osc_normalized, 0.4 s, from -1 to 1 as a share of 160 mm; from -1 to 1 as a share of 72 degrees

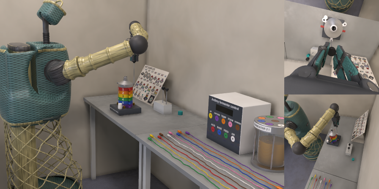R 672 -65 397, -1 1 -100, 16 99 1, 22. Base. Camera -618 -2487 780, 48 85 -23, 87 -49 2

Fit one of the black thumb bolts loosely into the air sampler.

[-0.003, -0.001, -0.445, 0.000, 0.000, 0.000, 0.74, 0.000, 0.000, 0.000]
